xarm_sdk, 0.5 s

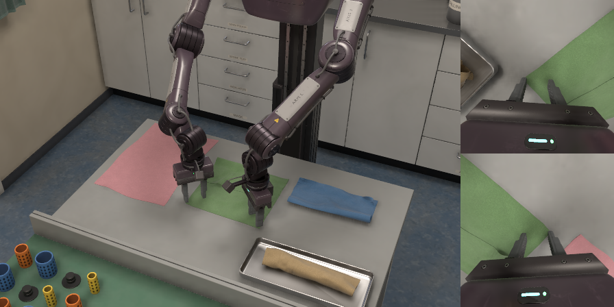R 539 -96 859, 2 0 -100, 71 -71 1, 44. L 548 105 860, 2 0 -100, -71 -70 -1, 44. Base. Camera 1696 567 2069, -71 -33 -62, -42 91 -1
right.set_servo_cartesian([538.7, -96.3, 859.4, 179.3, -0.8, 45.0])
right.set_gripper_position(339)
left.set_servo_cartesian([547.7, 105.4, 859.9, -179.2, -0.9, -45.4])
left.set_gripper_position(339)
base.move(0.0, 0.0, 0.0)

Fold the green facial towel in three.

right.set_servo_cartesian([539.7, -96.3, 856.4, 179.2, -0.8, 45.0])
left.set_servo_cartesian([548.6, 105.4, 856.8, -179.1, -1.0, -45.3])
base.move(-0.1, 0.0, 0.0)
